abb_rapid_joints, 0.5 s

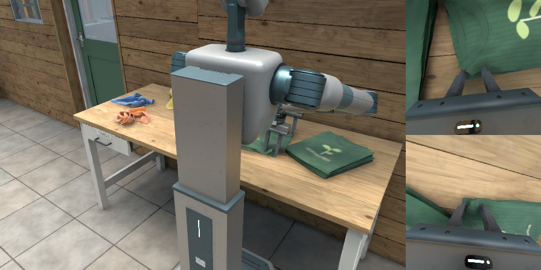R joints 69 19 -103 116 62 -76 97, 422 5 819, -1 10 -100, -7 99 10, 45. L joints 72 10 -95 71 73 -81 68, 649 20 820, 0 8 -100, -7 99 8, 46. Torso joints 784. Base. Camera -863 -551 1648, 70 53 -47, 59 -81 -3
T_ROB_R: MoveAbsJ [68.7,19.2,-103.0,115.7,62.0,-76.1,96.9], vmax, fine, tool0;
T_ROB_R: g_MoveTo 45.1;
T_ROB_L: MoveAbsJ [71.9,9.8,-94.9,71.4,73.4,-80.9,68.4], vmax, fine, tool0;
T_ROB_L: g_MoveTo 45.9;
Set_torso [784.1];
Set_base [0.0,0.0,0.0];

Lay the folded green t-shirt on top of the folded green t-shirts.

T_ROB_R: MoveAbsJ [67.8,19.6,-102.5,115.6,61.1,-74.3,96.4], vmax, fine, tool0;
T_ROB_R: g_MoveTo 33.3;
T_ROB_L: MoveAbsJ [71.8,10.1,-95.3,71.4,73.0,-81.4,68.5], vmax, fine, tool0;
T_ROB_L: g_MoveTo 33.3;
Set_base [0.0,-0.2,0.0];
